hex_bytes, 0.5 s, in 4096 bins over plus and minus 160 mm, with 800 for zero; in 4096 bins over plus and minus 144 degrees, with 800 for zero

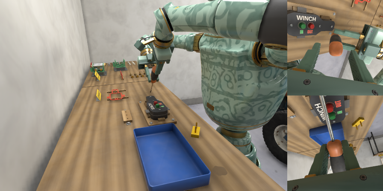R 36 202 743, 15 70 -70, 98 -1 20, 27. L 44 125 667, -13 75 65, -16 -66 73, 56. Base. Camera 375, -2 35 93, 100 5 0

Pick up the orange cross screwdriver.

800800800800800800FFF7B0830B728008008007E8800800800
